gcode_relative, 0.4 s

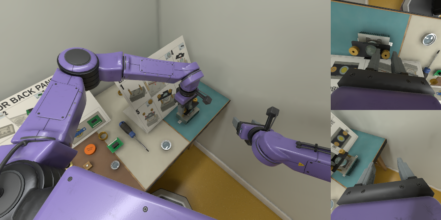R 500 -188 143, 76 10 -64, 13 -99 0, 62. L 519 62 100, 0 0 -100, -87 49 0, 33. Base. Head 18 56. Camera 118 22 673, 53 17 -83, 31 -95 0

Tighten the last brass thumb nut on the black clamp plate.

T2 G91 G1 X-0.5 Y0.1 Z0.3 A0.1 B0.0 C44.6 S32.5
